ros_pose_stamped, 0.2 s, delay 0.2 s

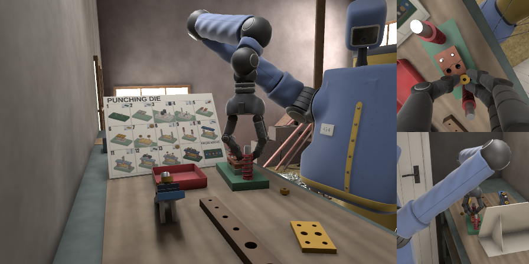R 556 -4 91, 0 0 -100, -67 74 1, 11, tips 0 -17 175, 15 17 178, -15 16 177. Camera 1019 637 281, -43 -89 -15, -90 44 -3
pose: {position: {x: 0.5565, y: -0.0039, z: 0.0907}, orientation: {x: 0.359, y: -0.933, z: -0.003, w: 0.001}}
gripper: {position: 0.0107}
thumb: {thumb_x: 0.0000, thumb_y: -0.0169, thumb_z: 0.1752}
index: {index_x: 0.0152, index_y: 0.0170, index_z: 0.1779}
middle: {middle_x: -0.0152, middle_y: 0.0157, middle_z: 0.1772}

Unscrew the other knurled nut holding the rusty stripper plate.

pose: {position: {x: 0.5572, y: -0.0015, z: 0.0910}, orientation: {x: 0.691, y: -0.723, z: -0.004, w: -0.003}}
gripper: {position: 0.0000}
thumb: {thumb_x: 0.0000, thumb_y: 0.0061, thumb_z: 0.1642}
index: {index_x: 0.0152, index_y: -0.0047, index_z: 0.1685}
middle: {middle_x: -0.0152, middle_y: -0.0034, middle_z: 0.1698}
